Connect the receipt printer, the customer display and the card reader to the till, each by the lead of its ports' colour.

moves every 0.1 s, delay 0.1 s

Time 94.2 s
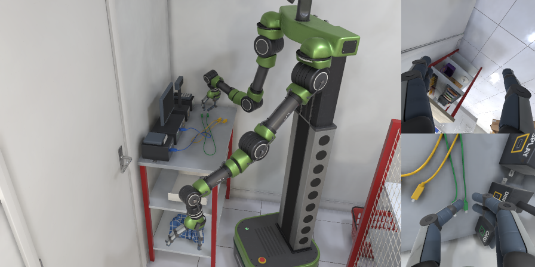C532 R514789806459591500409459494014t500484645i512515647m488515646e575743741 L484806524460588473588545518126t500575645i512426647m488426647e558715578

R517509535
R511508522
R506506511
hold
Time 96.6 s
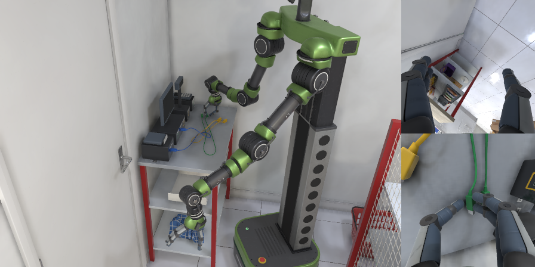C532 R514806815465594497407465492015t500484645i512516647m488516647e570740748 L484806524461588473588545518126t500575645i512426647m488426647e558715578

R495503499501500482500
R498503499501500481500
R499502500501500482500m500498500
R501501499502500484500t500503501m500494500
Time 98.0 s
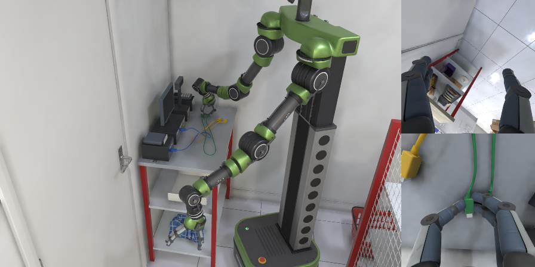C532 R513808815495600499401495491008t500489643i512515646m488514646e559734754 L484806524460588473588545518126t500575645i512426647m488426647e558715578

R494464476502486501500
R489459460504477502500
R485463444505470502500
R482468434504467501500
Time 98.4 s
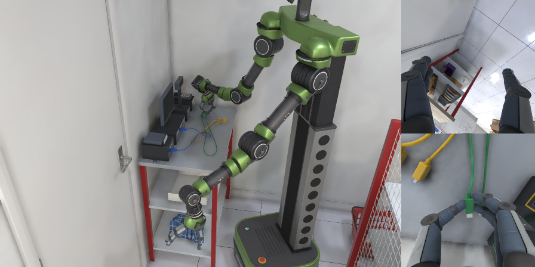C532 R510797807494600501404494473008t500489643i512515646m488514646e564740743 L484806524461588473588545518126t500575645i512426647m488426647e558715578

R480476428503466500500
R478482427502467499500
R477488427500468498500
R476492427499469497500
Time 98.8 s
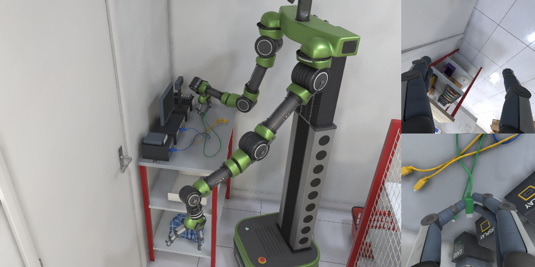C532 R503789783493600503421496439008t500489643i512515646m488514646e570743731 L484806524461588473588545518126t500575645i512426647m488426647e558715578

R476497427499470496500
R474500426499470496500
R473504427499470496500
R471508429499469497500
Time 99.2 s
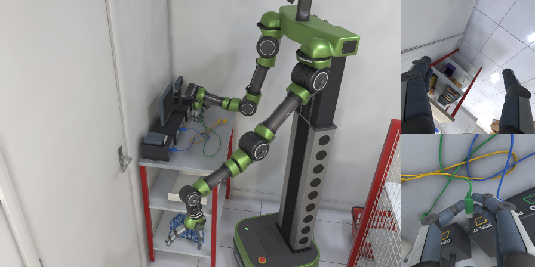C532 R495789758498600501447499415008t500489643i512515646m488514646e571744725 L484806524461588473588545518126t500575645i512426647m488426647e558715578

R471513435499472499500
R473518445499477500500
R476520460499484500500
R481519476
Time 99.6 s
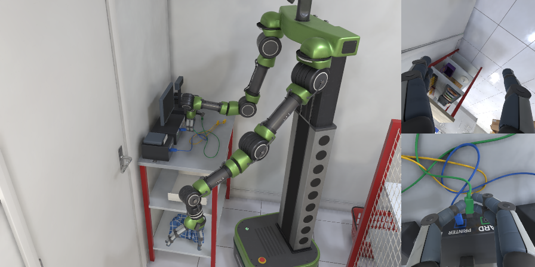C532 R485793737500600500476500403008t500489643i512515646m488514646e567743721 L484806524460588473588545518126t500575645i512426647m488426647e558715578

R486515489t500533477i500465479m500466479
R489508497
R491503501
R493500502
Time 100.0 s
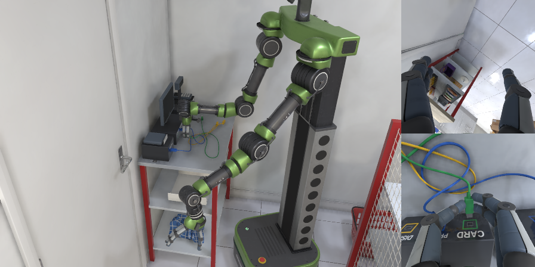C532 R480798732501600500481500402009t500489643i512515646m488514646e563742720 L484806524460588473588545518126t500575645i512426647m488426647e558715578

R495499502
hold
hold
hold
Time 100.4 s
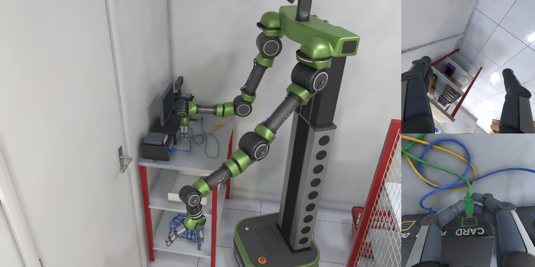C532 R478798733500600499481499402009t500489643i512515646m488514646e561741720 L484806524460588473588545518126t500575645i512426647m488426647e558715578

hold
hold
hold
R501500501
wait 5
R500499501499499500500t500533478i500464478
R498500503497498501500
R496500504495498501500
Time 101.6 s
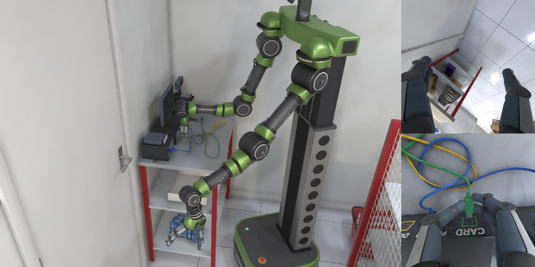C532 R478798733500600498482498402009t500488643i512515646m488514646e561741720 L484806524460588473588545518126t500575645i512426647m488426647e558715578

R495500505494497501500
R495500505494497500500
R494500504
R494500503497499500500
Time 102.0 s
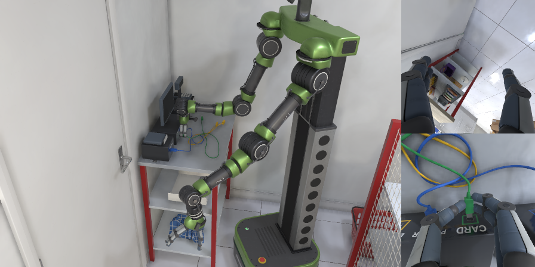C532 R476799734500600492485492401009t500488643i512515646m488514646e560741722 L484806524460588473588545518126t500575645i512426647m488426647e558715578

R494500502
R494500502
R494499501
R493499502
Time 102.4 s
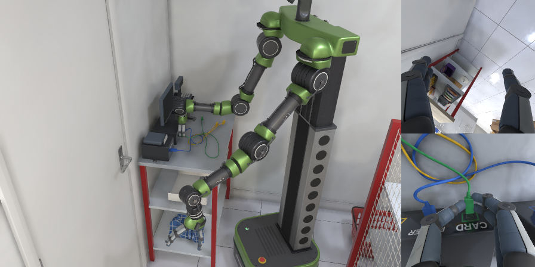C532 R474799735500600490485491402009t500489643i512515646m488514646e558740722 L484806524460588473588545518126t500575645i512426647m488426647e558715578

R492499502
R491499503
R491499503
R490498503t500532479
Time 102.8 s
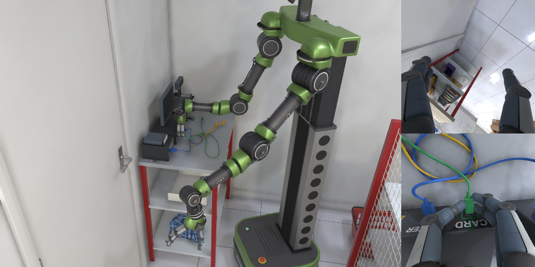C532 R472799735501600490485491402009t500489643i512515646m488514646e555739722 L484806524460588473588545518126t500575645i512426647m488426647e558715578

R488498503
R486498504
R487499504t500535475i500467481m500467481
R486498504
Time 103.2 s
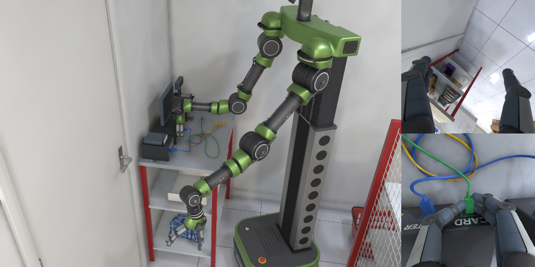C532 R471799735502600490485491402009t500489643i512515646m488514646e553738722 L484806524460588473588545518126t500575645i512426647m488426647e558715578

hold
hold
R499500501500500501500
hold
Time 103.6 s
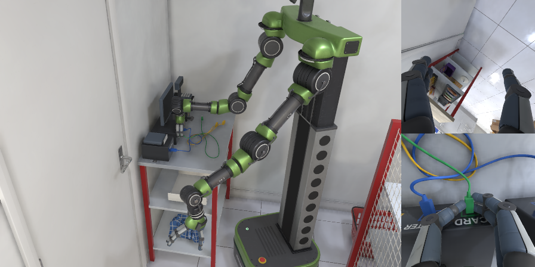C532 R471799735502600490485491402009t500489642i512515646m488514646e553738722 L484806524460588473587545518126t500575645i512426647m488426647e558715577

hold
hold
hold
hold
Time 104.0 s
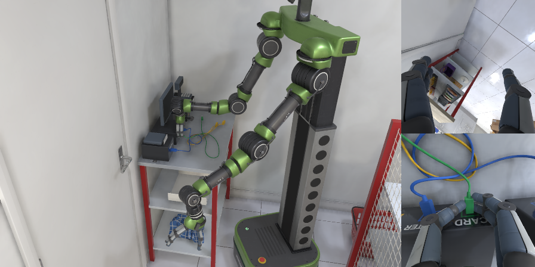C532 R471799735502599490485491402008t500489642i512515646m488514646e554739722 L484806524460588473588545518126t500575645i512426647m488426647e558715578

R501498501501500502500t500519490i500481492m500482492
R504497500t500501500i500499500m500499500
R505497500t500499500i500501500m500501500
R506496500t500498500i500502500m500502500
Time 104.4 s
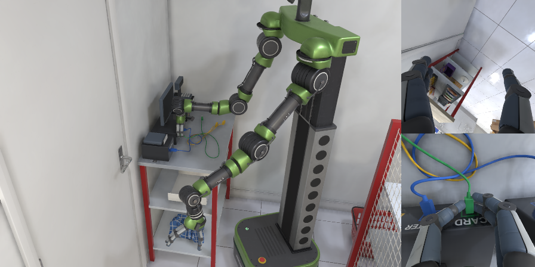C532 R471799735500600491485491401012t500487643i512517647m488516647e556739722 L483806524461588473588545518126t500575645i512426647m488426647e558715578

R507492499t500498499i500503499m500502499
R508486499
R510478498
R512473501500501500500t500498503i500497500m500498500
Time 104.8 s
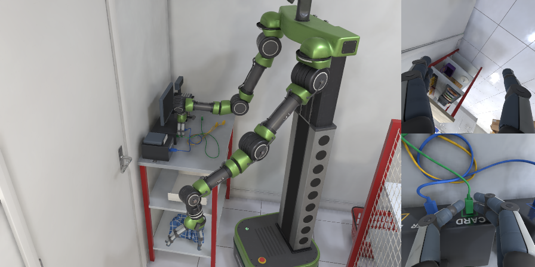C532 R474795735500600491485491401016t500485642i512519646m488517646e558740722 L484806524460588473588545518126t500575645i512426647m488426647e559716578

R515474513500504501500t500504500i500492498m500492498
R518479529500510502500t500497502i500498500m500498500
R522485546500519504500t500508497i500492497m500492497
R525490559499527506500t500520490i500484493m500483493
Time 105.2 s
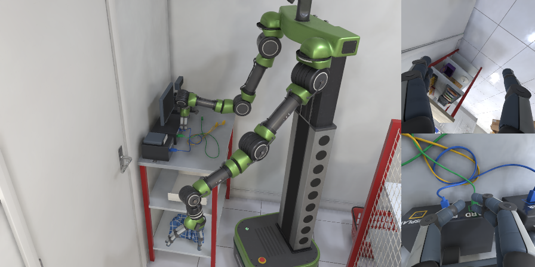C532 R479787742497600491476491403011t500485644i512514645m488513645e562742724 L484806524460588473588545518126t500575645i512426647m488426647e558715578

R528494566499531508500t500502500i500498500m500498500
R528496568498533508500t500492504i500505503m500507503
R529498568497534508500
R529499568496534508500
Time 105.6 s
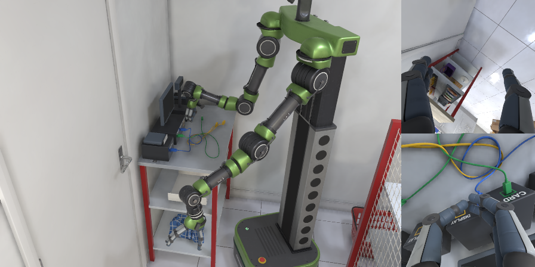C532 R487785764484598492443484419009t500486644i512513646m488512646e568743729 L484806524460588473588545518126t500575645i512426647m488426647e558715578

R529501568495534508500
R529502568495533509500
R529503568494533509500i500501500
R529504568492533509500
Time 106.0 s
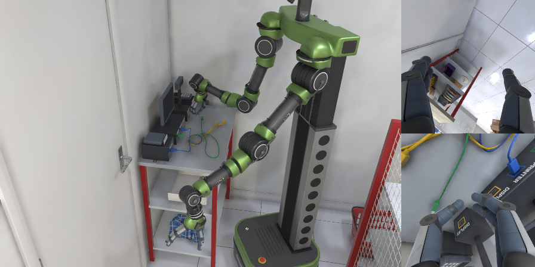C532 R496786787471596494419473448014t500484645i512515646m488515647e570743735 L484806524460588473588545518126t500575645i512426647m488426647e558715578

R528506568491532509500
R528508566490531509500
R525510558492525507500
R521511548494518505500
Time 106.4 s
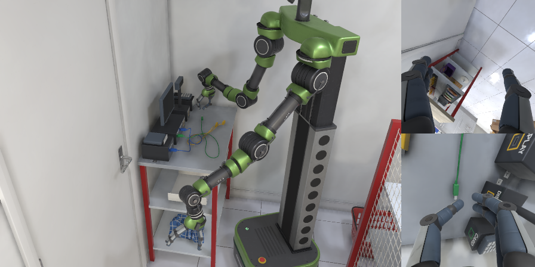C532 R505789810460592496410460483015t500484645i512515646m488515647e569740746 L484806524460588473588545518126t500575645i512426647m488426647e558715578

R514510533497510503500
R509509520
R505506510
R503504504
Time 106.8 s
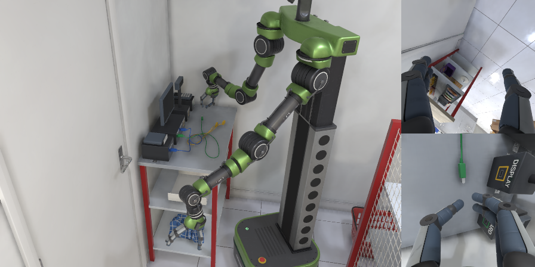C532 R509792819457590497410457493015t500484645i512515646m488515647e569739751 L484806524460588473588545518126t500575645i512426647m488426647e558715578

hold
hold
hold
R499505478500502497500
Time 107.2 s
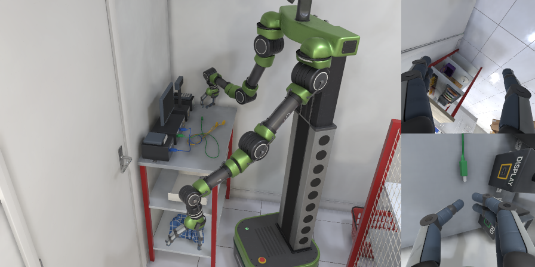C532 R509793819458590497410457493015t500484645i512515646m488515647e569739751 L484806524460588473588545518126t500575645i512426647m488426647e558715578

R497512458500503495500
R497520453500504494500
R498525463500504495500
R499525479
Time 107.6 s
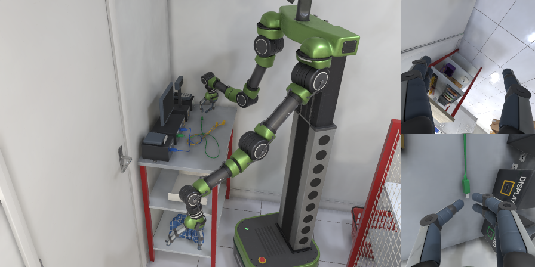C532 R508799807463593499407463496015t500484645i512515646m488515647e571741743 L484806524461588473588545518126t500575645i512426647m488426647e558715578

R500524491
R500519498
R500513500
R498507500500500501500
